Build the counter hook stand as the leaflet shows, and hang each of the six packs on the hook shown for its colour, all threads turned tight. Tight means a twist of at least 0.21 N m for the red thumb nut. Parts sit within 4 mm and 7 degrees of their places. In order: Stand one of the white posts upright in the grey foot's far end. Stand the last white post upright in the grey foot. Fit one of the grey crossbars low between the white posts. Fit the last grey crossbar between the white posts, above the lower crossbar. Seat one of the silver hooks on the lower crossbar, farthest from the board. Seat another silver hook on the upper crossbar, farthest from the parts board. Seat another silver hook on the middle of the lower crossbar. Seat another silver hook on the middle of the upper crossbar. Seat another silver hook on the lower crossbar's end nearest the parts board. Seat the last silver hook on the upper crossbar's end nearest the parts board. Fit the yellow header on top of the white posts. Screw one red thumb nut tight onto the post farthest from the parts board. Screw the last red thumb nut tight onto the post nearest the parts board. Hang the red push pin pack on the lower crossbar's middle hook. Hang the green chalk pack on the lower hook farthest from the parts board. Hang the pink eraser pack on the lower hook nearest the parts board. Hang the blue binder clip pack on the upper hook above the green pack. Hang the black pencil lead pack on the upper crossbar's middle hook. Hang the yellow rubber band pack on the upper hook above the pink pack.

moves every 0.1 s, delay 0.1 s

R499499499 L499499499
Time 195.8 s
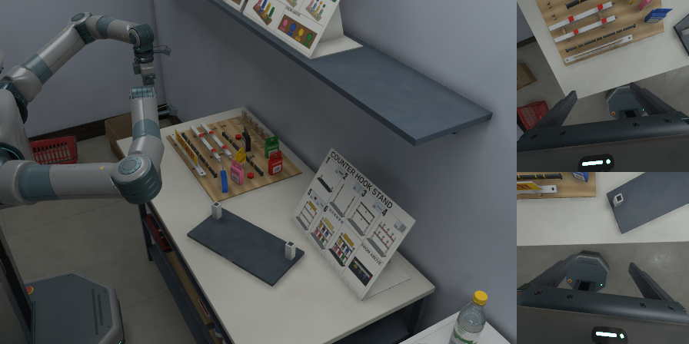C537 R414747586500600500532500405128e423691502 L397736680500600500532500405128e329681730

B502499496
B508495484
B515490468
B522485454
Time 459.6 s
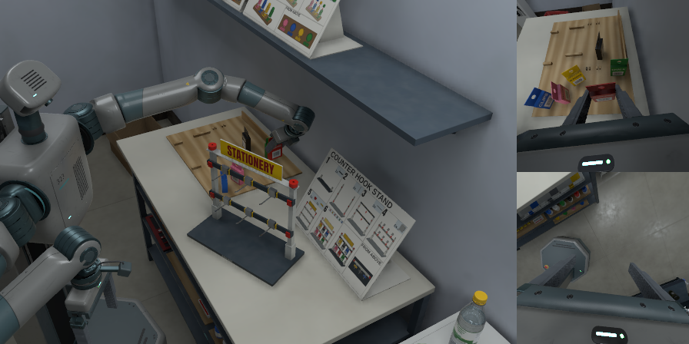C537 R410747432500600500488500401128e351703375 L513769660469579552585498552055e454693647

L486435474498511497500
L485437471498511497500
L484439468498511498500
L483440465498511498500e485461501
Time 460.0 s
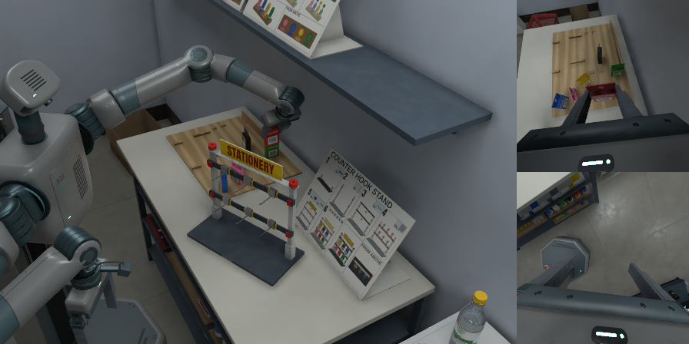C537 R410747432500600500488500401128e351703375 L509748650480582554591495541055e448679653

L481442463498511498500
L480444461499511498500
L479446458499511498500e487461489
L478449456499511498500e486457483
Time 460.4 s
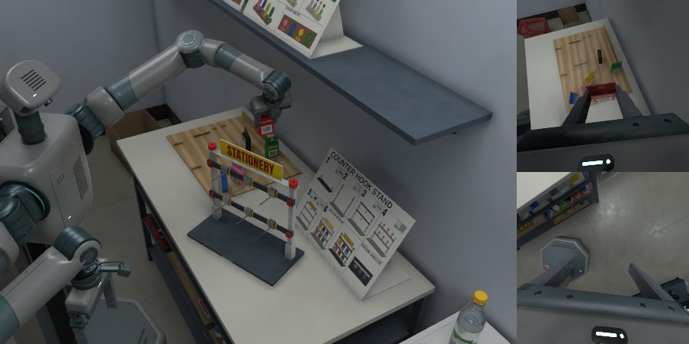C537 R410747432500600500488500401128e351703375 L504732639489583555595493530055e443669653

L477451453500511498500
L476454451500511498500e487458476
L475457449500511498500e487458472
L474460448500511499500e487462471
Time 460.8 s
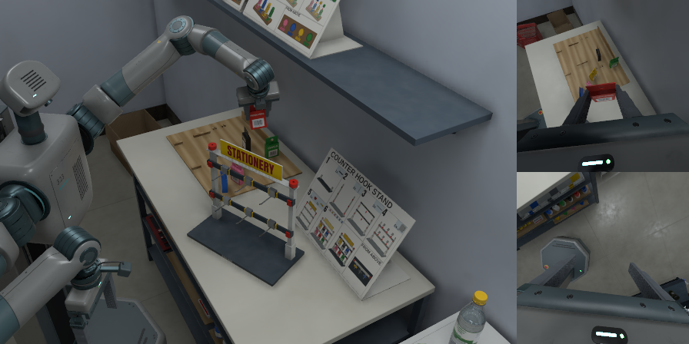C537 R410747432500600500488500401128e351703375 L496714621500583556598490515055e437651645

L473465446500511499500e489466468
L472469444500511499500e487464463
L472474442501511499500e487465459
L471478440501511499500e490471458
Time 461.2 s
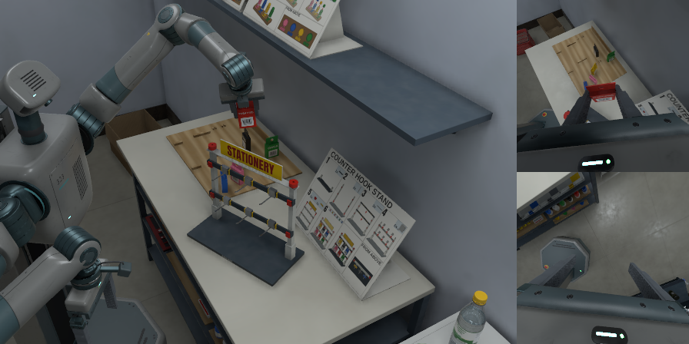C537 R410747432500600500488500401128e351703375 L489704605507583556599489504055e434642638

L470484439501511500500e494479458
L470491437501511500500e492478453
L471499438501510500500e490477448
L471505437501510500500e492482446
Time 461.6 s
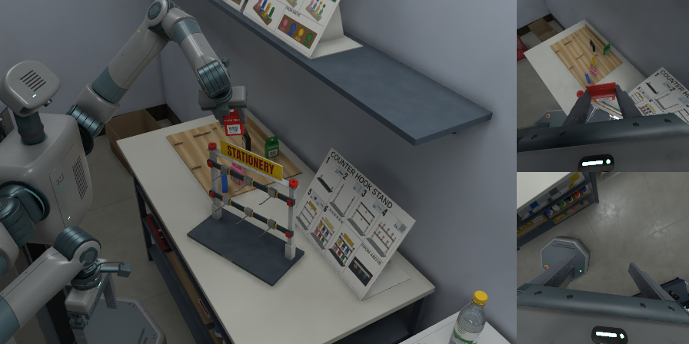C537 R410747432500600500488500401128e352704375 L479699584515582556599488491055e430633624

L472514438501510501500e498491448
L474522440501511501500e503499449
L477531444501510501500e508505450
L480539448501510501500e511510450
